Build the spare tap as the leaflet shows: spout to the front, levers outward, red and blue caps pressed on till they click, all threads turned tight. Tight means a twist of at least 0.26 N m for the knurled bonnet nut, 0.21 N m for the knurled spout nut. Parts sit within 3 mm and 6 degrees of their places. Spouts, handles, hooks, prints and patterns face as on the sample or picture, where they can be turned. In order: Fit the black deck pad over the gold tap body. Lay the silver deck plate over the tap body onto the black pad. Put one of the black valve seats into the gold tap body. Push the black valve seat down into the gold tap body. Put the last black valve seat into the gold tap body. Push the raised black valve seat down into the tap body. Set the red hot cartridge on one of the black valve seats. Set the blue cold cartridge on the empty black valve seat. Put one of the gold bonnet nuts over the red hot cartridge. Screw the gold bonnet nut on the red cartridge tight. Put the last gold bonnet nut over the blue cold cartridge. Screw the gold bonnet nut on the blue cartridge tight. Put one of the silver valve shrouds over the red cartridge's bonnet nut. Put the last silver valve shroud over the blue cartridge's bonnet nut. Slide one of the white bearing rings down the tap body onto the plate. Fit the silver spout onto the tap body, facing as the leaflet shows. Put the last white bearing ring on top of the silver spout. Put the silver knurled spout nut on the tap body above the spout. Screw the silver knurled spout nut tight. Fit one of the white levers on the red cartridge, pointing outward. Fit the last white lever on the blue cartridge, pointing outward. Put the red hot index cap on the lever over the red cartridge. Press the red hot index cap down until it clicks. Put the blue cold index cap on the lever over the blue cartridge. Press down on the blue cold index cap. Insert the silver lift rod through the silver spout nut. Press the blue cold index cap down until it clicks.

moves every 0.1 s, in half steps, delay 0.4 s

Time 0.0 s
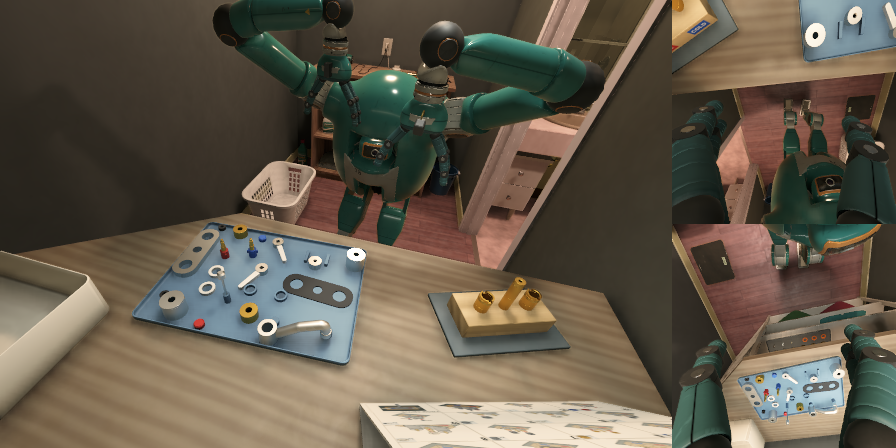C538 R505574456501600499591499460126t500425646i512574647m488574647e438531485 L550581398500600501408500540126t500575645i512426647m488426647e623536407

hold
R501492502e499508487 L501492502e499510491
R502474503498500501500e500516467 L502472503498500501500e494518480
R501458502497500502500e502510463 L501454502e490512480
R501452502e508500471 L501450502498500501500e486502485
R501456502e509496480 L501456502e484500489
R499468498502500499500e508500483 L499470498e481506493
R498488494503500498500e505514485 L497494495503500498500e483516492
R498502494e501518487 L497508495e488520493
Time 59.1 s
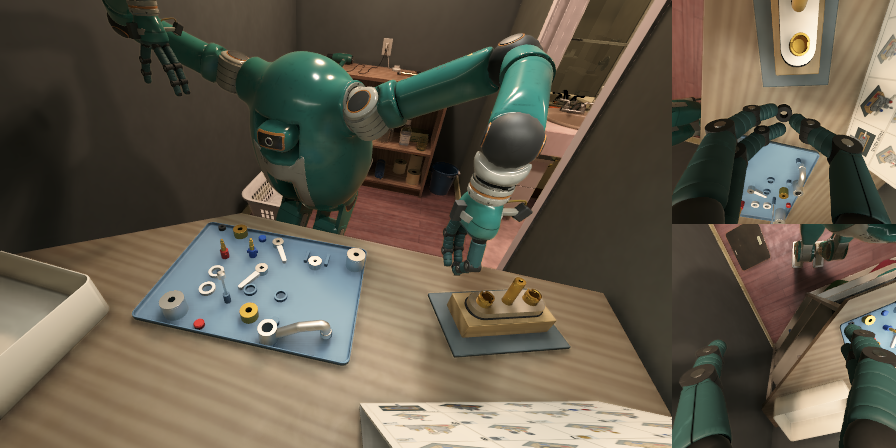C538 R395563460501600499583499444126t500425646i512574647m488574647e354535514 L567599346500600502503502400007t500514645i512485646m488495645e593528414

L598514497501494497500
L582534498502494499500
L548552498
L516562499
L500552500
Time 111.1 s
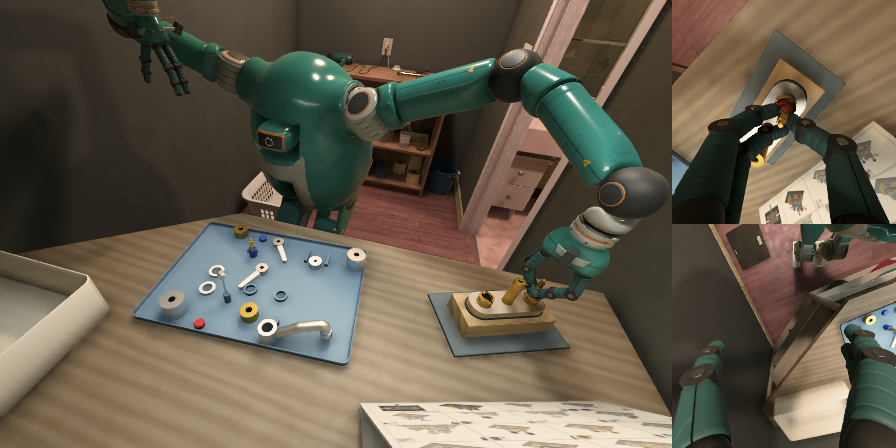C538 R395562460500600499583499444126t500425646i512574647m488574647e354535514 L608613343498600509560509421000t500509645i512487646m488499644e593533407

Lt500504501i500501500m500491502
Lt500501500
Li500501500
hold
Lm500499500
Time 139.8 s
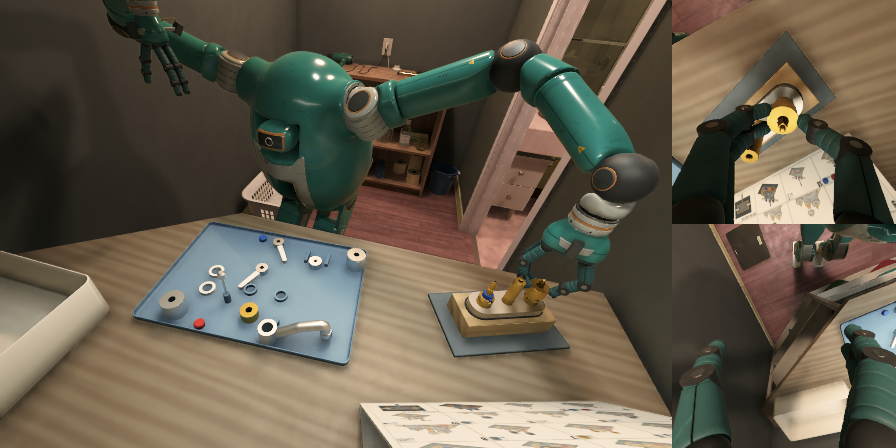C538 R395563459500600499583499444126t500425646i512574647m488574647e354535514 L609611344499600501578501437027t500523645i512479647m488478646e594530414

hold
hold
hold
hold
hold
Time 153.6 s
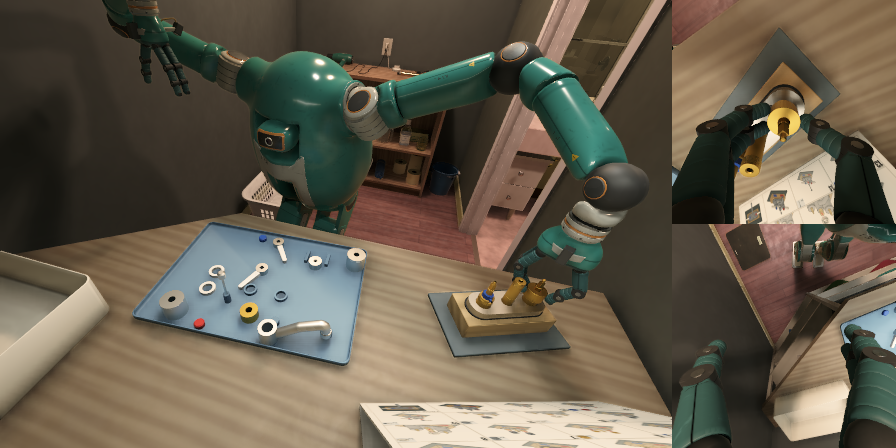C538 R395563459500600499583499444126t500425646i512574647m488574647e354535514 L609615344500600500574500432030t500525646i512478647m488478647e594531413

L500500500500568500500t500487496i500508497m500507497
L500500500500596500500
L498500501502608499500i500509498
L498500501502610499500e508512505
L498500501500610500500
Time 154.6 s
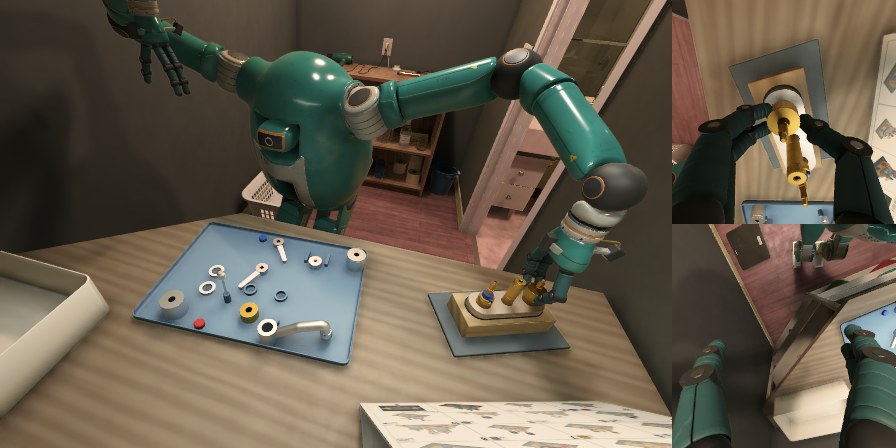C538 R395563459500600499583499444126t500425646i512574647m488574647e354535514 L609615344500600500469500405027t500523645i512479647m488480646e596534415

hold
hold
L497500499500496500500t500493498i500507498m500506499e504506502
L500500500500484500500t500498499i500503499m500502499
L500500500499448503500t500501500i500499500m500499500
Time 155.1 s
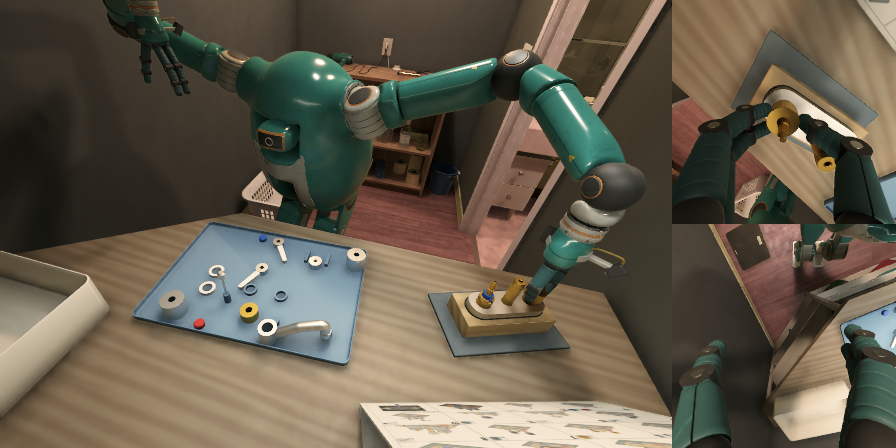C538 R395562460500600499583499444126t500425646i512574647m488574647e354535514 L609615344501600500420500440027t500523645i512479647m488479646e597535415

L500500500498410501500t500502500i500498500m500498500
L499500498500392500500t500503500i500497500m500497500
L500500500500390500500i500497500m500497500e495496496
L502500499498390501500
L503498501498388501500i500498500
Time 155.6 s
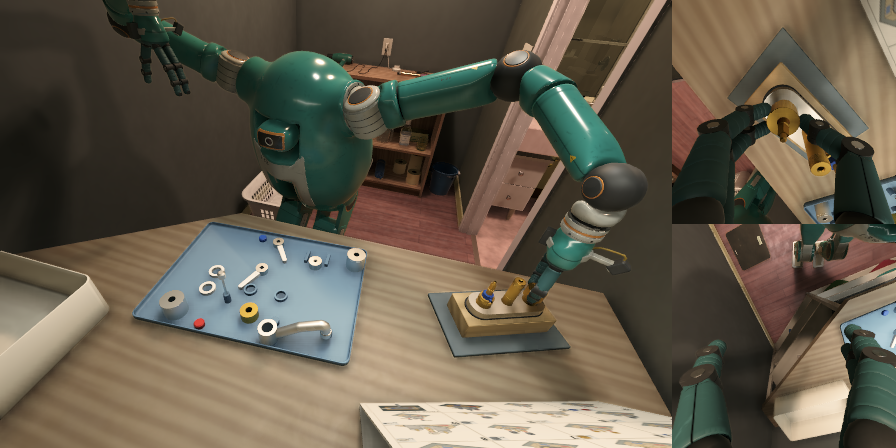C538 R395563460500600499583499444126t500425646i512574647m488574647e354535514 L609615344500600500439500420029t500524645i512478647m488478646e597535415

L503498501500388500500m500499500
L500500500500396500500t500496500i500506499m500504500e496494498
L500502500500426500500m500505500
L500500500500460500500t500499500i500506499m500505500
L501500502500480500500t500501500i500501500m500505500
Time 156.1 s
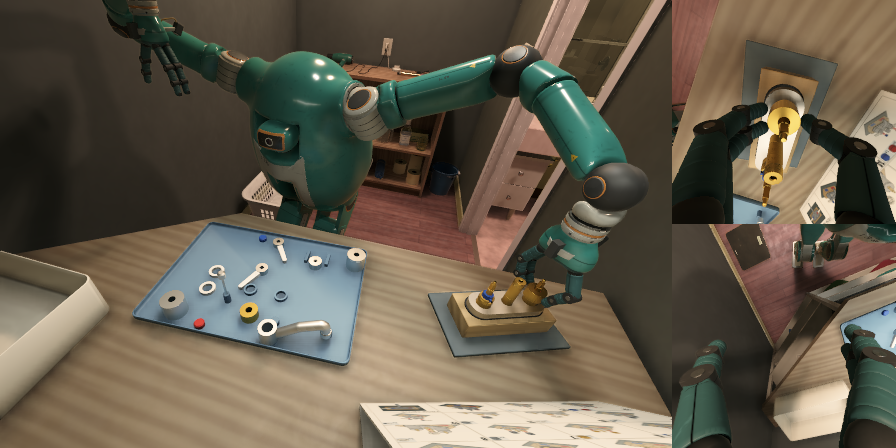C538 R395562460500600499583499444126t500425646i512574647m488574647e354535514 L609615344500600500538500408035t500527645i512474647m488475647e595533414

Lt500498500i500501500m500501500
L500500500500512500500t500493498i500504499m500503499
L500500500500536500500t500491497i500505498m500504498
L499500498500568500500t500493498
L499500498500596500500t500493498
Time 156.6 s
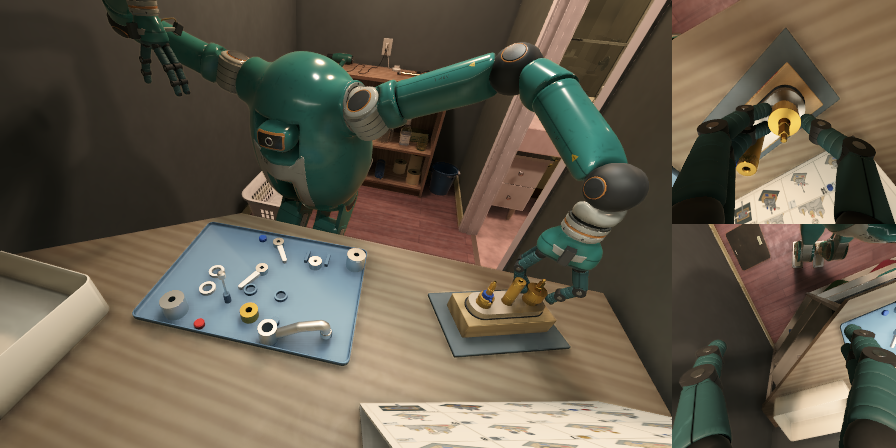C538 R395563460500600499583499444126t500425646i512574647m488574647e354535514 L609615344500600500577500437030t500526646i512479647m488479647e595532413

L497500499500608500500i500505499e508512505
L497500499502612499500m500505499
L497500499502612499500
L498500501500612500500t500492498i500507498m500506498
L498500501500612500500t500492498m500507498e509510506
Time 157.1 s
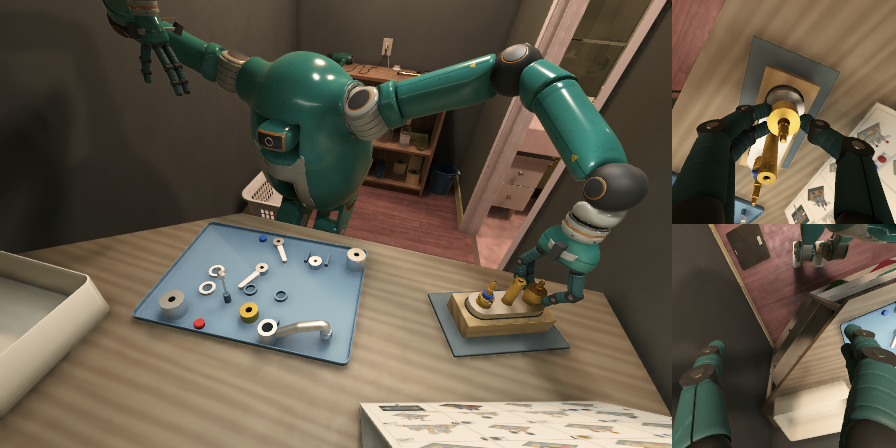C538 R395563460500600499583499444126t500425646i512574647m488574647e354535514 L609615344500600500531500405028t500524645i512479646m488479646e595532414

L498500501500602500500t500493498i500506498m500505498
L498500501500560500500t500498500i500502500m500502500
L497500499500510500500t500501500i500499500m500499500
L497500499500452500500t500503500i500498500m500498500
L500500500500410500500i500498500m500498500
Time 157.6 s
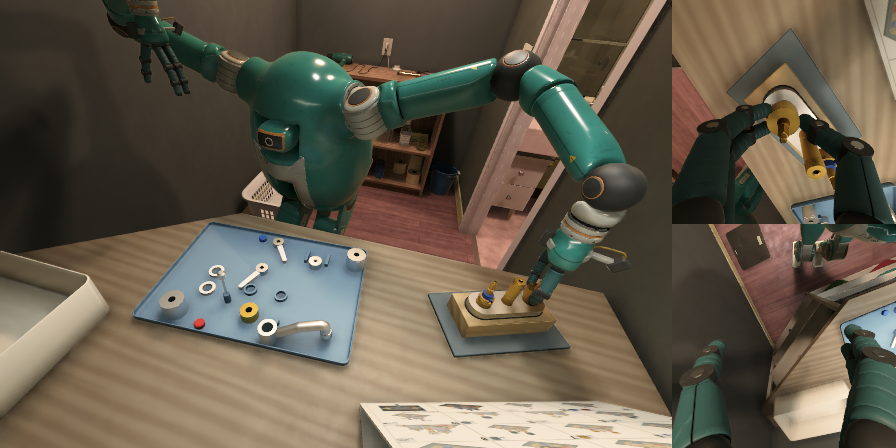C538 R395562460500600499583499444126t500425646i512574647m488574647e354535514 L609615344500600500433500425028t500524645i512479646m488479646e597535415

L500500500500392500500e496496498
L500500500498390501500t500499500
L502500499498390501500t500499500i500498500m500498500
L503498501500388500500
L503500501500388500500t500501500m500498500e495494496
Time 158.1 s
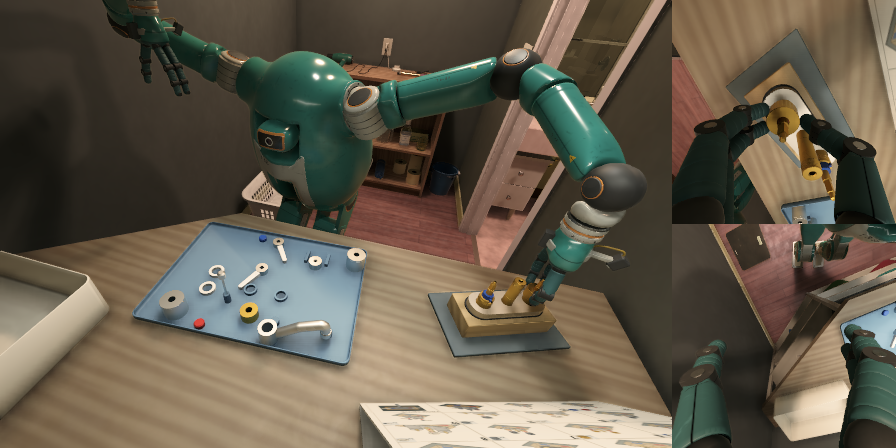C538 R395563460500600499583499444126t500425646i512574647m488574647e354535514 L609615344500600500457500410033t500526645i512476647m488477647e596534415

L500500500498394501500t500496500i500505500m500505500
L500500500498426501500t500499500
L501500502500460500500t500501500i500506500
L501500502500480500500i500506500m500505500
Lt500498499i500502499m500501499
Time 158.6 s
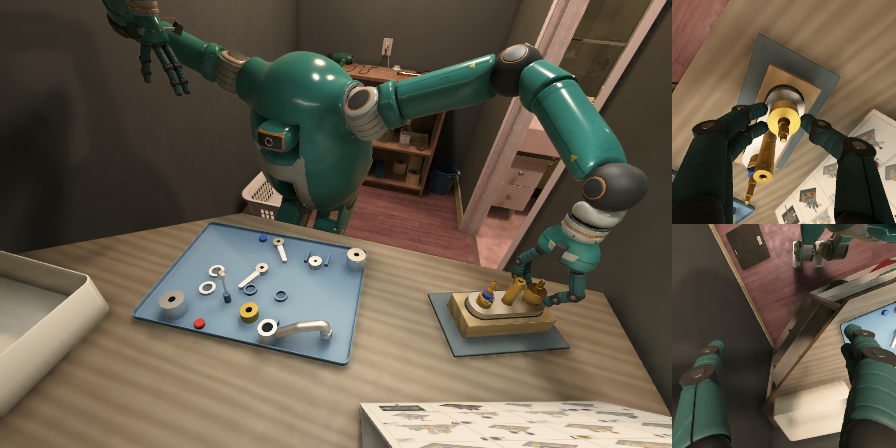C538 R395563459500600499583499444126t500425646i512574647m488574647e354535514 L609615344500600500556500417035t500526645i512474647m488475647e595532414

L501500497500514500500t500493498i500504498m500504498
L501500497502536499500t500489497i500506497m500506497
L499500498502568499500i500508498m500508498
L499500498500596500500i500508498e509510506
L497498499500608500500
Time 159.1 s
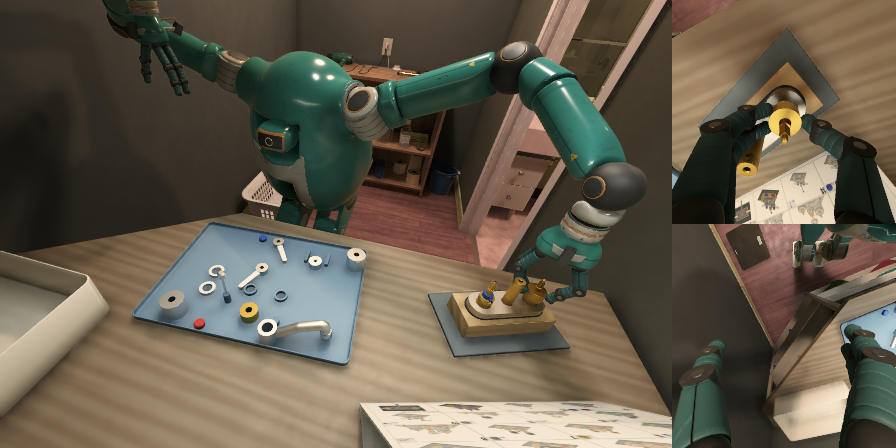C538 R395563460501600499583499444126t500425646i512574647m488574647e354535514 L609615344500600500577500436030t500526645i512480647m488480647e594531414

L497500499500610500500t500492498
L497500499502612499500
L497500499502612499500e508512505
L497500499500610500500
L497500499500604500500
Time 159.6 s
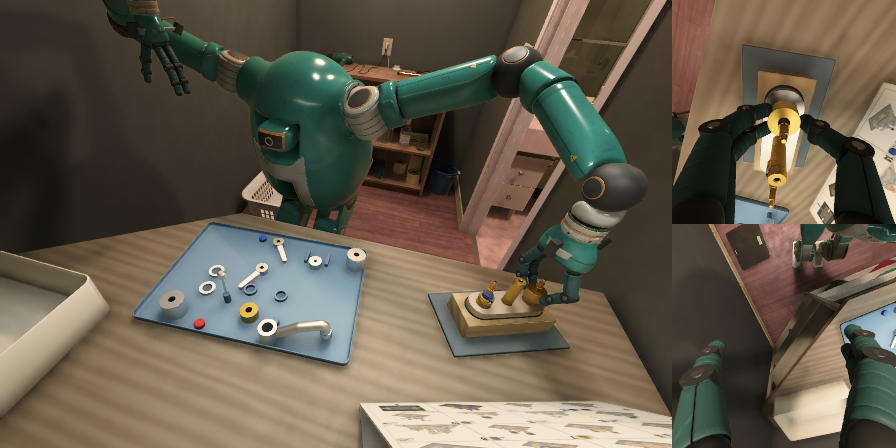C538 R395562460500600499583499444126t500425646i512574647m488574647e354535514 L609615344500600500510500401027t500524645i512480647m488480646e596533414

L496500500500566500500
hold
hold
hold
L497500499501496502500t500496499i500505499m500504499
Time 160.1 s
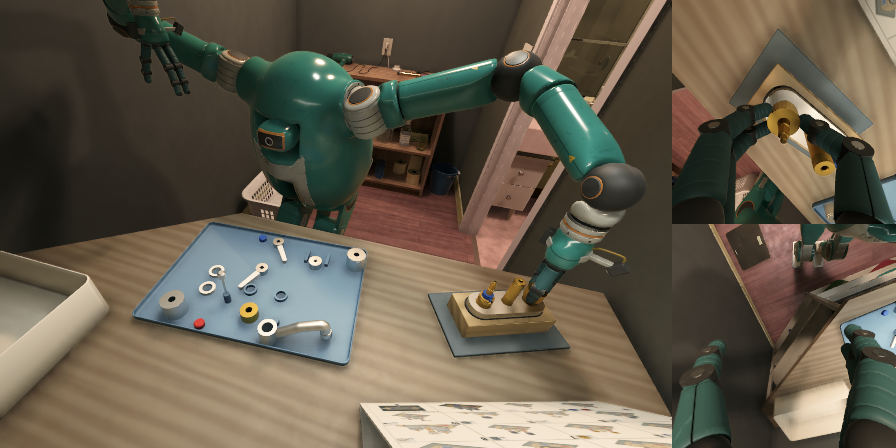C538 R395562460500600499583499444126t500425646i512574647m488574647e354535514 L609615344500600500423500436027t500524645i512479647m488480647e597535415

L497500499501486502500t500499500i500501500m500501500
L497500499500448500500t500502500i500498500m500499500
L497500499500408500500t500503500i500497500m500498500e496496498
L498500501500392500500t500503500m500498500
L500500500498390501500t500501500
L502500499498388501500t500499500
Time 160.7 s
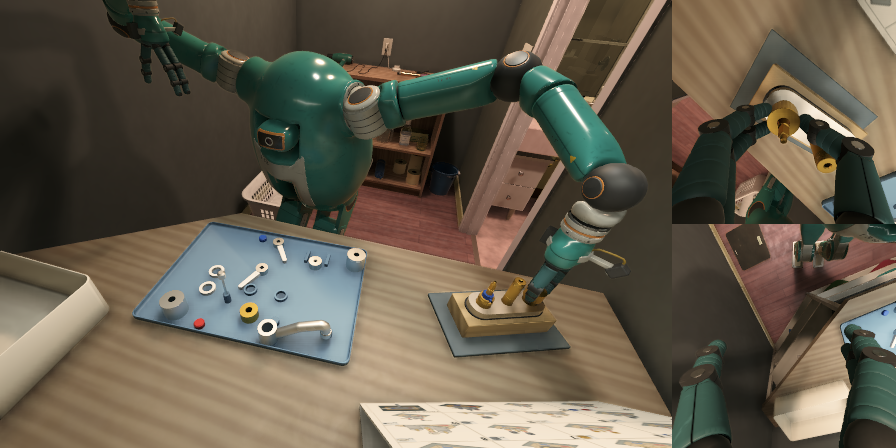C538 R395563460500600499583499444126t500425646i512574647m488574647e354535514 L609615344500600500423500436028t500524645i512479647m488479647e597535415

L502500499500388500500t500499500i500498500m500497500e495496496
L501500502500390500500
L501500502498396501500t500497500i500506499m500506499
L501500502500426500500t500496500m500506499
L500500500500458500500t500501500
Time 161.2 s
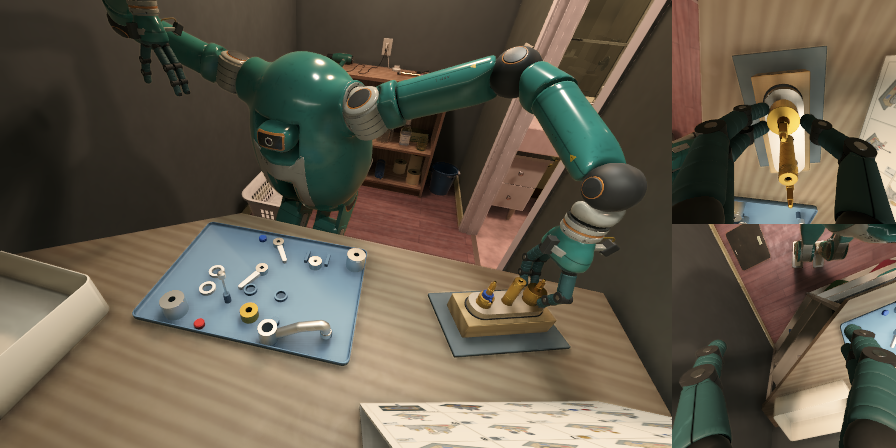C538 R395563460500600499583499444126t500425646i512574647m488574647e354535514 L609615344500600500507500400033t500527645i512476647m488476647e596533414

L500500500500480500500i500502500
Lt500496499i500502499
L500500500500512500500t500491498i500505498m500505498
L499500498500534500500t500489497i500507498m500507498
L499500498500568500500i500508498m500507498e508510505
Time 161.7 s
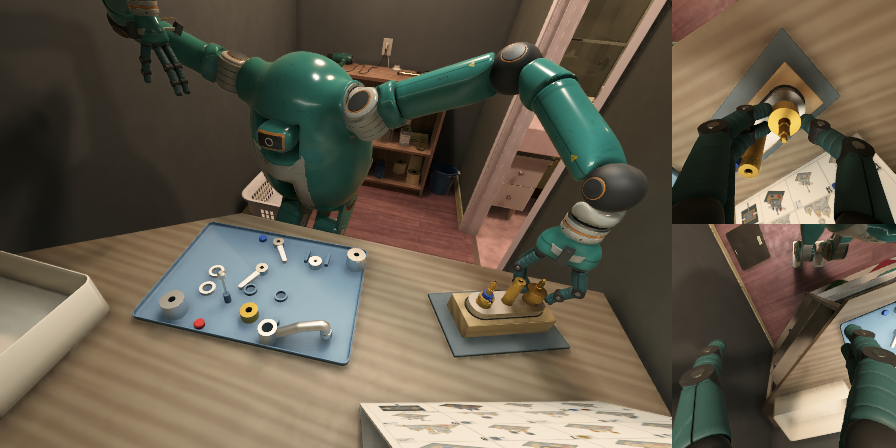C538 R395563459500600499583499444126t500425646i512574647m488574647e354535514 L609615344500600500575500434029t500526646i512479647m488479647e594531413

L499500498500596500500m500507498
L497500499500608500500
L497500499502612499500
L497500499502612499500e508510505
L497500499502612499500
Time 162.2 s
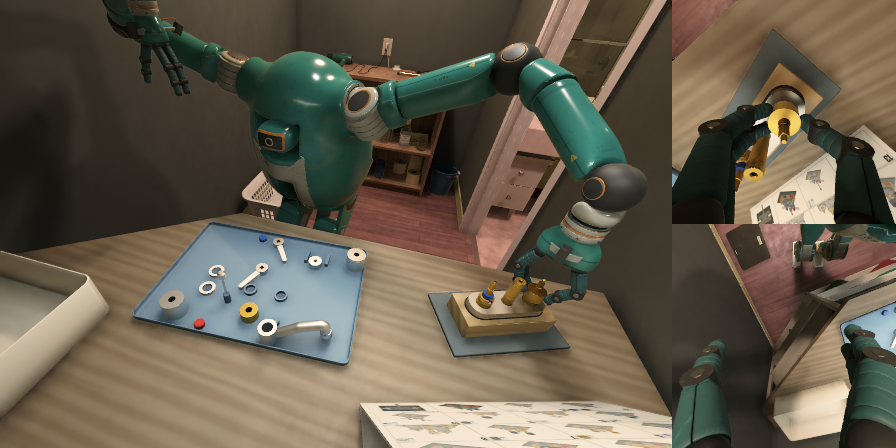C538 R395563459500600499583499444126t500425646i512574647m488574647e354535514 L609615344500600500557500418027t500524645i512480646m488480646e595532414

L497500499500612500500
L496500500500602500500t500493498i500506498m500506498
L496500500500560500500t500498500i500502500m500502500
L496500500500510500500t500501500i500499500m500499500
L497500499501454502500t500502500i500498500m500498500e501502497
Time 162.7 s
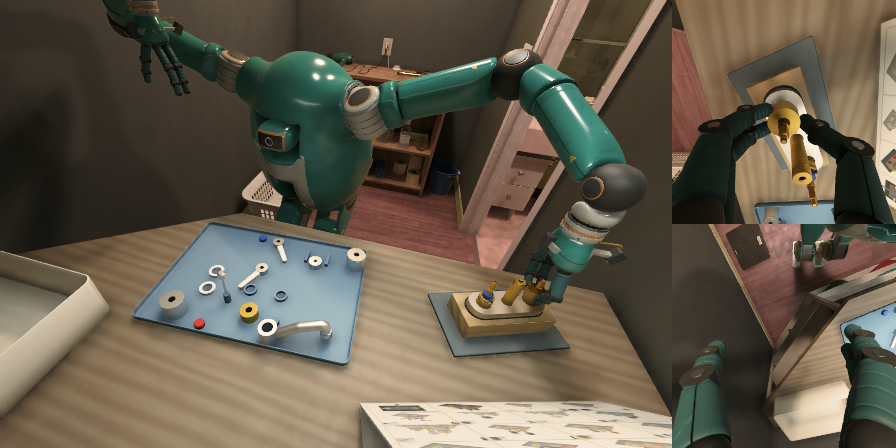C538 R395562459500600499583499444126t500425646i512574647m488574647e354535514 L609615344500600500459500409027t500524645i512480647m488480646e597534415

L497500499501410502500t500503500i500498500m500498500
L500500500500392500500
L500500500500388500500t500499500
L500500500498388501500t500499500e496496498
L502500499497390499500i500498500m500498500
